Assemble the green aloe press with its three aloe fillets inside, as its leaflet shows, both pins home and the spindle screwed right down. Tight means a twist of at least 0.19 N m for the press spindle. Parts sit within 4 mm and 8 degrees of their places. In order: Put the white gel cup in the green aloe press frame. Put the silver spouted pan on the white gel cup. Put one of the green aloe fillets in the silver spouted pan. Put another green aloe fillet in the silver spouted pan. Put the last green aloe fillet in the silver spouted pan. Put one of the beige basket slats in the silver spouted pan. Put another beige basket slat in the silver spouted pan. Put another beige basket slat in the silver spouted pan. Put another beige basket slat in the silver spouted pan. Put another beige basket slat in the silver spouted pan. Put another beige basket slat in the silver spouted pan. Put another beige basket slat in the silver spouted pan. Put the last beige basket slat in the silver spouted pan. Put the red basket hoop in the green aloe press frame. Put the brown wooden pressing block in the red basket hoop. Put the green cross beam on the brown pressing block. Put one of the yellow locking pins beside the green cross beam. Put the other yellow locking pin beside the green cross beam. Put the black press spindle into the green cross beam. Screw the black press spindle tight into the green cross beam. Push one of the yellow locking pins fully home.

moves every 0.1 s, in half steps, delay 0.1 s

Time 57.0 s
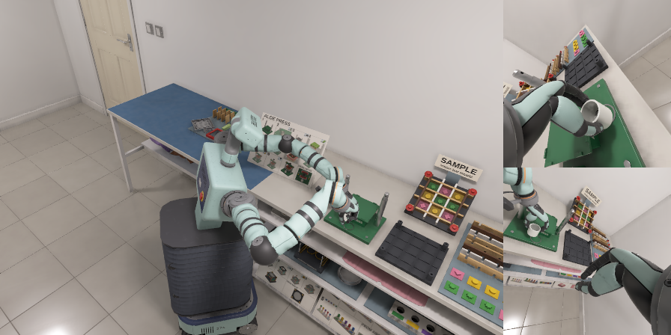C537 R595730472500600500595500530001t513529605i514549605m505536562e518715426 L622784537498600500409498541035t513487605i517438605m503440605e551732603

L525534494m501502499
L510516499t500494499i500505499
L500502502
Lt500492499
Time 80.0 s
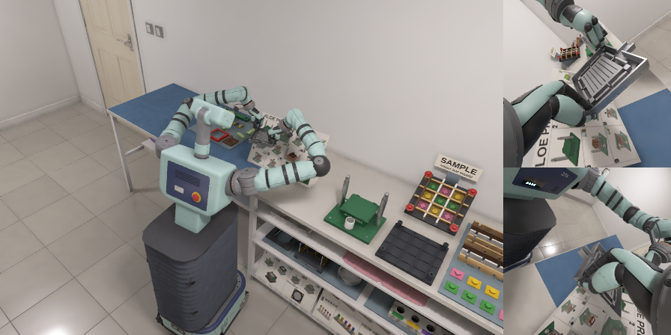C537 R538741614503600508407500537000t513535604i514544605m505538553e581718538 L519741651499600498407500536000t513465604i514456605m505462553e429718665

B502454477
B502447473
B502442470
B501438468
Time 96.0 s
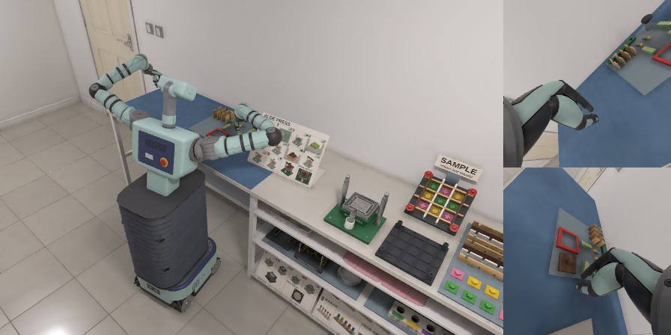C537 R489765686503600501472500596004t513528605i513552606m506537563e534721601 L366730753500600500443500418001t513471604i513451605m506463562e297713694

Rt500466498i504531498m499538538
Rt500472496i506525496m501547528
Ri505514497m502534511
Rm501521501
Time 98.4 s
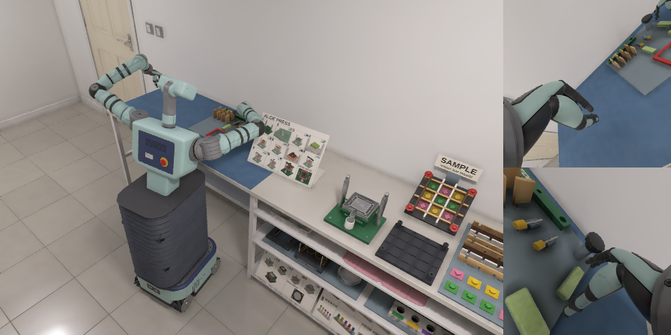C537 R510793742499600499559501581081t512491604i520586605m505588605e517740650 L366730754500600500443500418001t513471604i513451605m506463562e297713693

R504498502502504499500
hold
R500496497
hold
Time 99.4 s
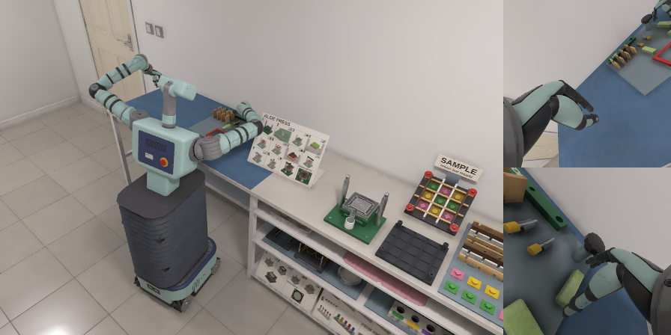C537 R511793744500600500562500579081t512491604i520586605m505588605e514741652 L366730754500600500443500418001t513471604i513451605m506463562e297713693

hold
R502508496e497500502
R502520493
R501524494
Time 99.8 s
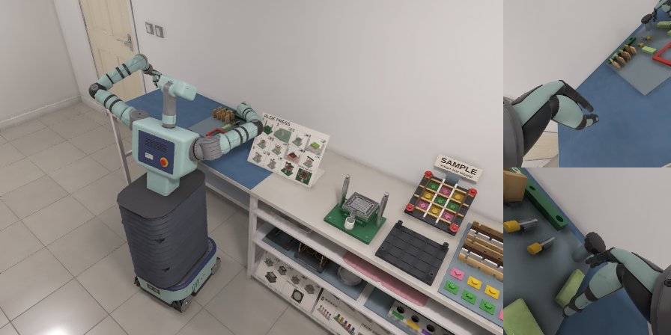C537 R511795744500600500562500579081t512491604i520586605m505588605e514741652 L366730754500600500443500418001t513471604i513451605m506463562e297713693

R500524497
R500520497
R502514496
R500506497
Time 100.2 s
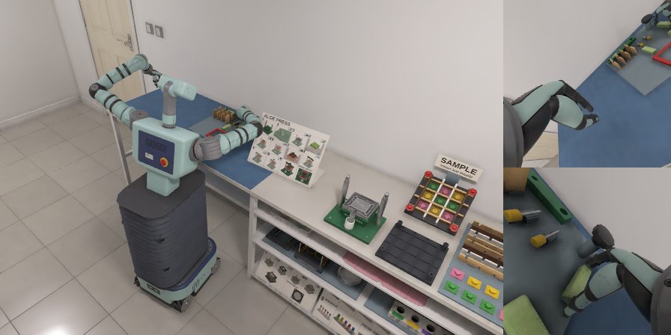C537 R511800744500600500562500579081t512491604i520586605m505588605e514743653 L366730754500600500443500418001t513471604i513451605m506463562e297713693

hold
hold
hold
Rt500505501i500496500m500494500
Rt500509501i500493500
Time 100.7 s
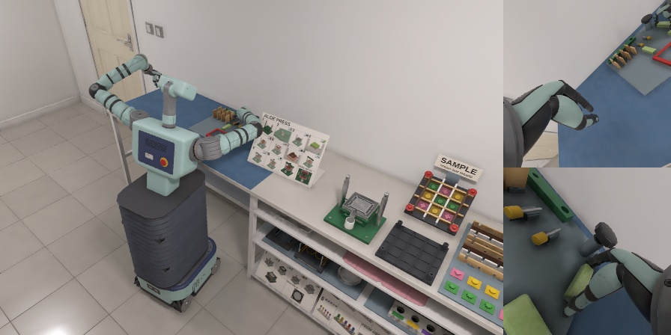C537 R511801744500600500562500579081t512491604i520586605m505588605e514744653 L366730754500600500443500418001t513471604i513451605m506463562e297713693

Rt500506501i500499500m500497500
Rt501512502i500497500m500495500
Rt501519503i499493502m500492501
Ri499490502m500492501
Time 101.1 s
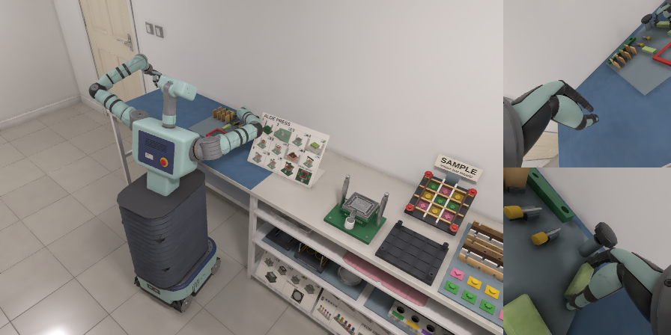C537 R511801744500600500562500579070t513500605i520582606m505582605e514744653 L366730754500600500443500418001t513471604i513451605m506463562e297713693

Rt500519500i499487501m500489500
hold
R502494496m500490499
R500484497
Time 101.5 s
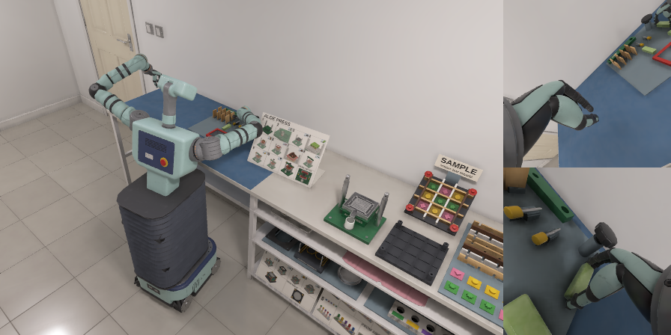C537 R511801744500600500562500579067t512500606i519579606m505580606e514744653 L366730754500600500443500418001t513471604i513451605m506463562e297713693

R499472496
R499460496
R500460497
R500470497
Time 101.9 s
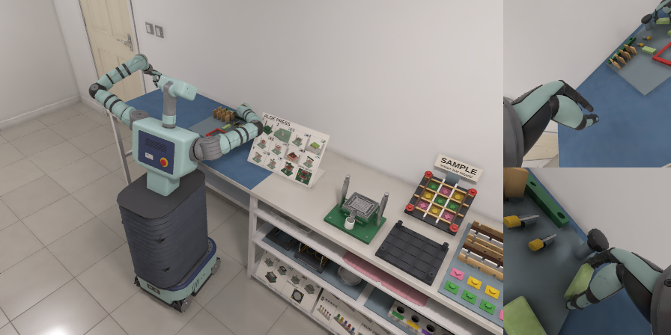C537 R511795744500600500562500579067t512500605i520580606m505580605e514741652 L366730754500600500443500418001t513471604i513451605m506463562e297713693

R500480497
hold
hold
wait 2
R508480491500498500500
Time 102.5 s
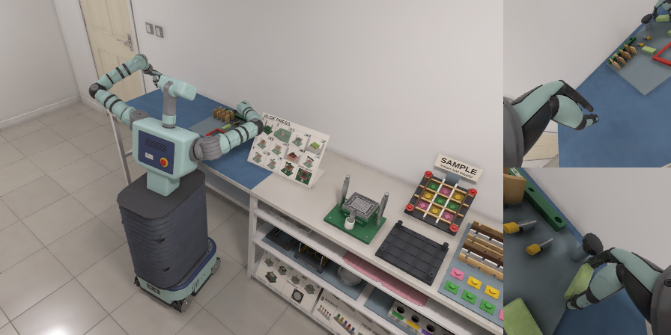C537 R511792744500600500562500579067t512500605i520580606m505580605e515739652 L366730754500600500443500418001t513471604i513451605m506463562e297713693

R516458485500496500500
R526432477501492502500
R535412470501490502500
R538402468500490500500
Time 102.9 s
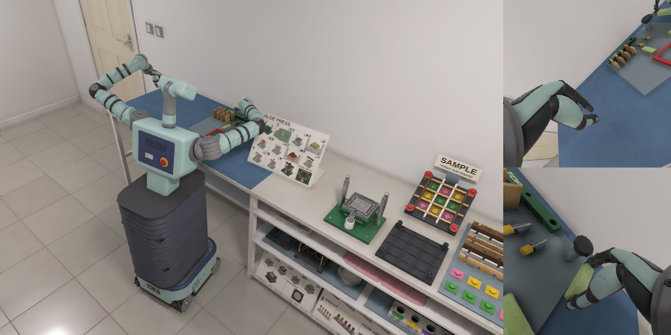C537 R514784741500600500559500581067t512500605i520580606m505580605e518736648 L366730754500600500443500418001t513471604i513451605m506463562e297713693

R538402468500490500500e518454468
R539400469500490500500
R541400468498490501500
R540400466498490501500
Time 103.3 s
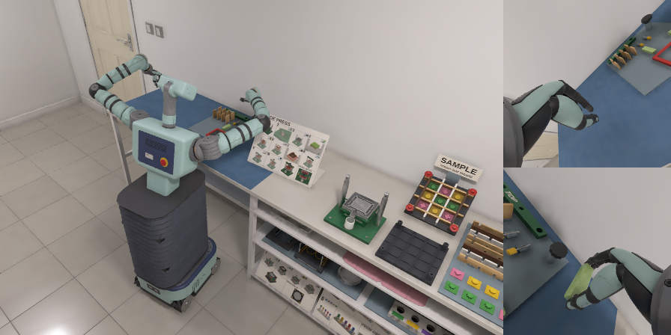C537 R523763734500600501552499585067t512500605i520580606m505580605e523726640 L366730754500600500443500418001t513471604i513451605m506463562e297713693

R538402468500490500500
R538402468500490500500
R537404469500490500500
R530424474500492500500
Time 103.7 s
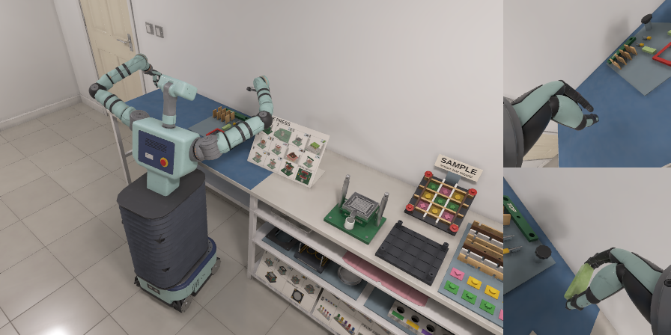C537 R531742727499600500545500589067t512500605i520580606m505580605e524718634 L366730754500600500443500418001t513471604i513451605m506463562e297713693

R519450482
R508474491500498500500
R502490496
R500496497
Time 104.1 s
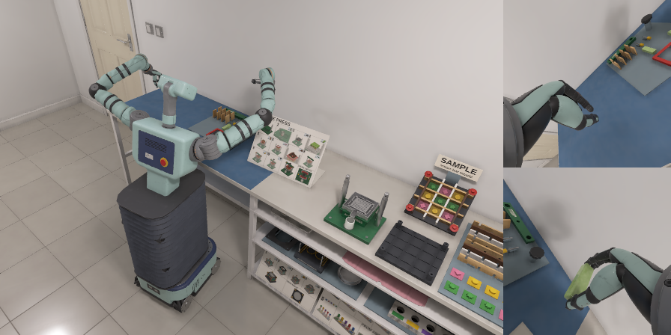C537 R536730724499600500541500591067t512500605i520580606m505580605e523714633 L366730753500600500443500418001t513471604i513451605m506463562e297713693

hold
hold
B498492493
B495479482
B492465471
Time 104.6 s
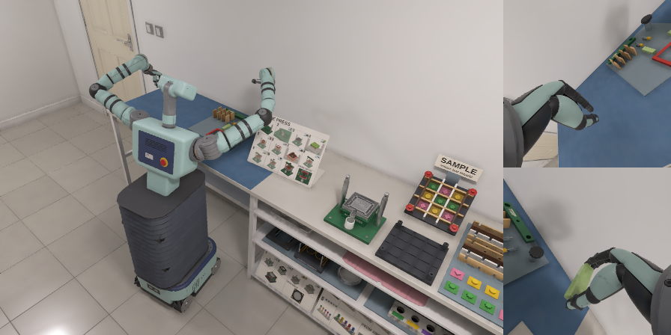C537 R537730723500600500542500591067t512500605i520580606m505580605e524714631 L367730754500600500442500419001t513471604i513451605m506463562e299713693

B490454462
B488447455
B486445453
B487447455
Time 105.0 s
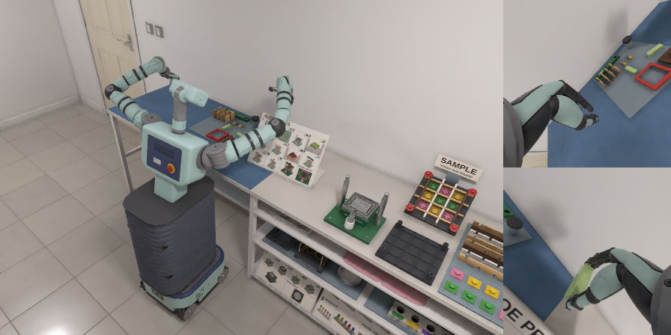C537 R564731692499600500552500585067t512500605i520580606m505580605e541714603 L399729741500600500433500425001t513471604i513451605m506463562e323713690

B489454461
B491465469
B495478481
B499489491
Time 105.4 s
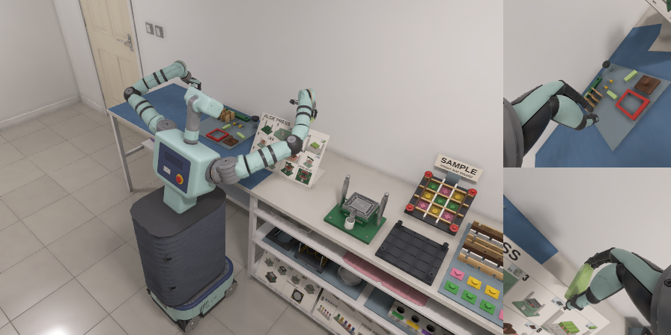C537 R588731656499600501562500579067t512500605i520580606m505580605e554714572 L430729725499600500425500434001t513471604i513451605m506463562e348713684

B502489490
B504477480
B505462468
B506451459
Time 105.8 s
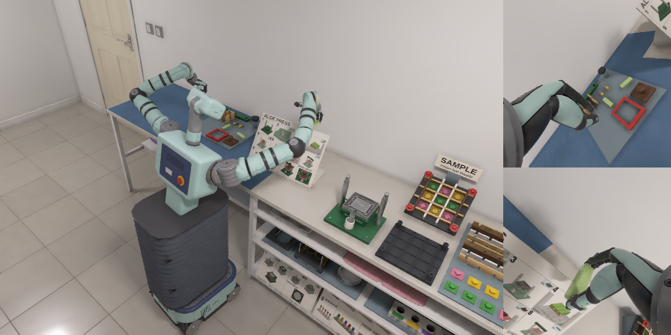C537 R594730647500600499565500576067t512500605i520580606m505580605e559714562 L439731723501600499422500437001t513471604i513451605m506463562e359713682

B507445453
B508445452
B507449456
B506457463
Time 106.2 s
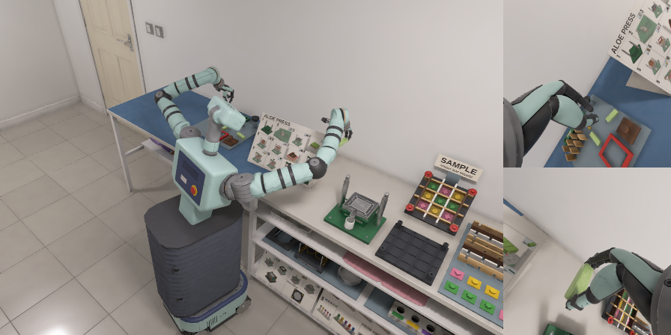C537 R624731605499600501575500566067t512500605i520580606m505580605e574714529 L481729701499600501414500449001t513471604i513451605m506463562e393713676

B505469472
B503483485
hold
hold
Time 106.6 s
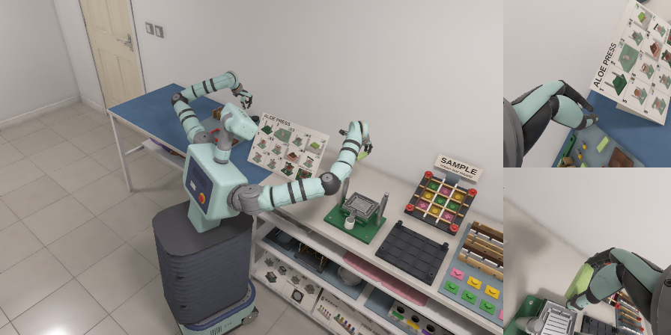C537 R637731580499600501580500560067t512500605i520580606m505580605e581714508 L503729688499600501410500456001t513471604i513451605m506463562e412713670

hold
hold
Rt501518501i500489501m499492500
hold
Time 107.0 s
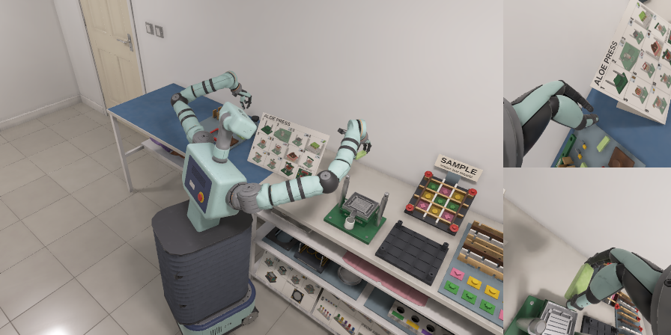C537 R636730582500600500580500560067t512500605i520580606m505580605e581714508 L501730690500600500410500456001t513471604i513451605m506463562e413713670

hold
hold
hold
R497500497
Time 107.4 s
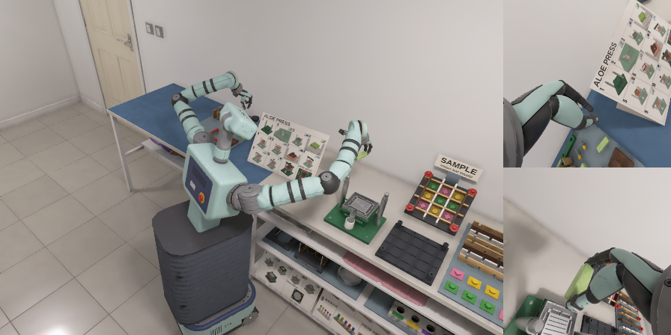C537 R636730581499600500580500560067t512500605i520579606m505580605e581714508 L502730689500600500410500456001t513471604i513451605m506463562e413713670

R504512486500498500500
R508528475500496500500
R514552458500492500500
R516570446500488500500
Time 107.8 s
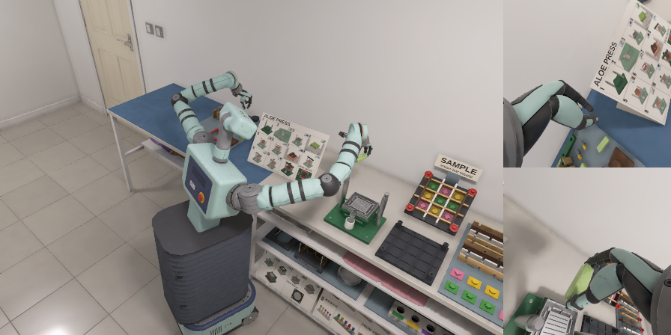C537 R637734579500600500579500561067t512500605i520579606m505580605e582716505 L502730689500600500410500456001t513471604i513451605m506463562e413713670

R520578439502488501500
R520580439502488501500
R519580441499488502500
R519580441499488502500
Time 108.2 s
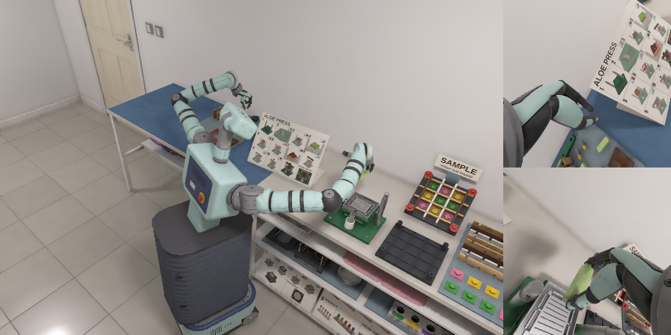C537 R641751567500600501573500568067t512500605i520579606m505580605e582725492 L502730689500600500410500456001t513471604i513451605m506463562e413713670

R521578441500488500500
R519574445500490500500
R514558456500492500500
R508538471500494500500
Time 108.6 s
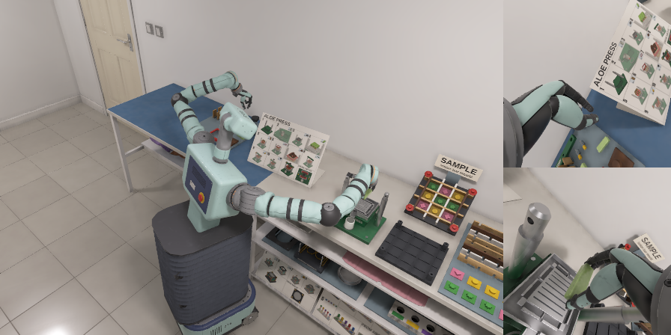C537 R645769554499600501567500574067t512500605i520579606m505580605e581734483 L502730689500600500410500456001t513471604i513451605m506463562e413713670

R503516484
hold
hold
hold
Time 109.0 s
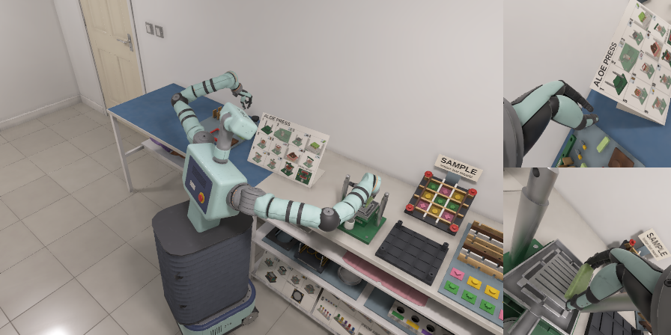C537 R647774550499600501565500576067t512500605i520579606m505580605e580736481 L502730689500600500410500456001t513471604i513451605m506463562e413713670

R498508499500498500500
R496518498499498497500
R496522498
R499520497
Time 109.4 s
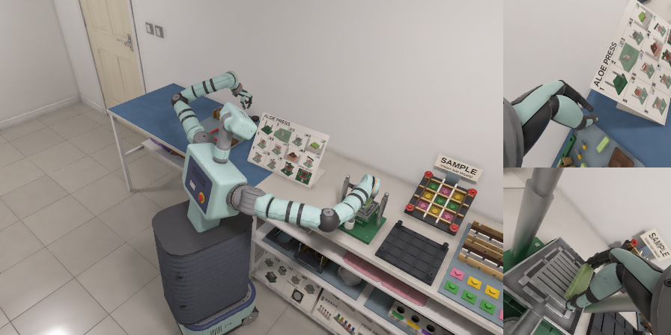C537 R647777550500600500565500576067t512500605i520579606m505580605e580737481 L502730689500600500410500456001t513471604i513451605m506463562e413713670

R498514499
R498508499
R498504499
R498502499
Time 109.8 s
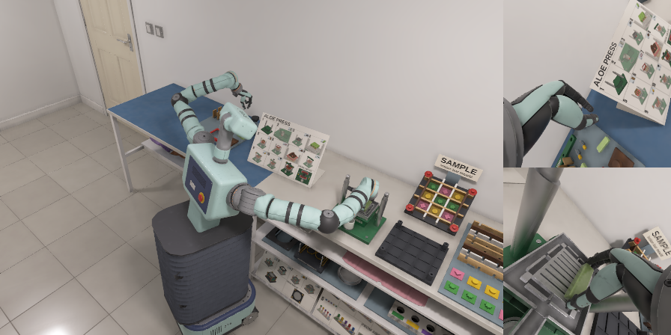C537 R647781550500600500565500576067t512500605i520579606m505580605e580739480 L502730689500600500410500456001t513471604i513451605m506463562e413713670

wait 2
Rt500509501i500494501m500496500
Rt501500500i500499500m500499500
Rt500499500i500501500m500501500
Rt500499500i500502500m500502500
Rt500499500i500502500m500502500
hold
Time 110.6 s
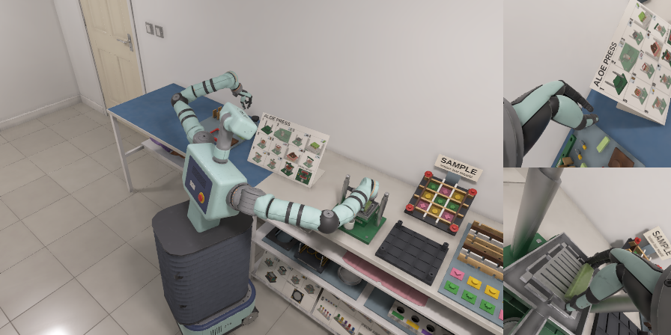C537 R647781551500600500565500576072t512497605i520582606m505582605e580739480 L502730689500600500410500456001t513471604i513451605m506463562e413713670

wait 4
R496488498e502492505
R496474498e502484505
R485466489m500502500
R463468475t500499500i500501500m500503500
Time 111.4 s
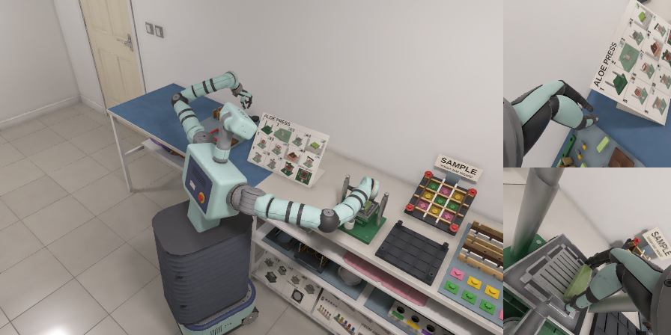C537 R647779550500600500565500576074t512496605i520583606m505582605e580737480 L502730689500600500410500456001t513471604i513451605m506463562e413713670

R444472463t500498500i500502500
R430476455t500497500m501502500
R423478450i500501500
R420478448
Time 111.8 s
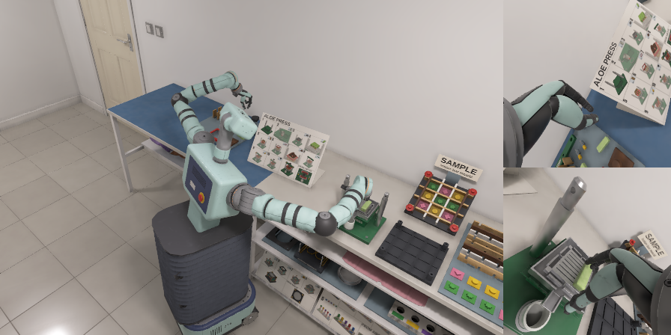C537 R636773544501600500565499576078t512494605i520585606m505585605e574731469 L502730689500600500410500456001t513471604i513451605m506463562e413713670

R418478448
R418478448i500501500
R418478448
R420478448
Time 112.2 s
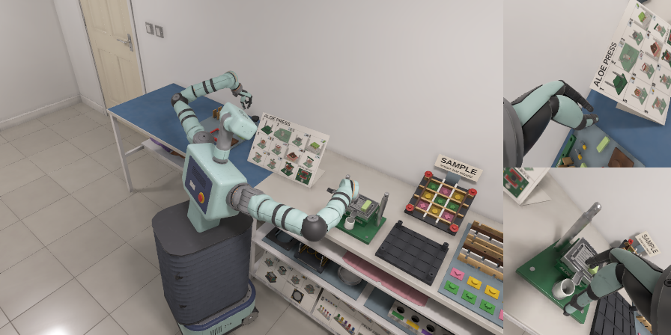C537 R618769533502600500565499576079t512494604i520585606m506586605e560721455 L502730689500600500410500456001t513471604i513451605m506463562e413713670

R432482456
R451486468
R471492481
R488496493
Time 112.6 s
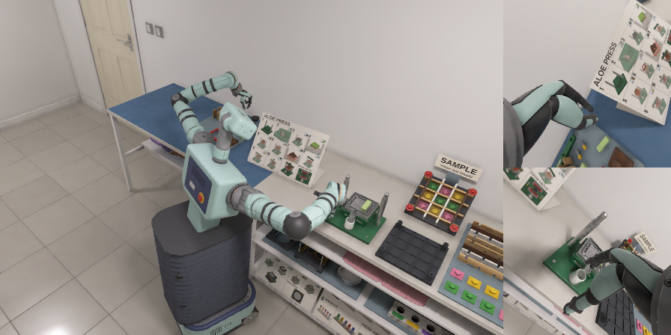C537 R603766524501600500565499576079t512494604i520585606m506586605e544711448 L502730689500600500410500456001t513471604i513451605m506463562e413713670

hold
hold
hold
B500502502
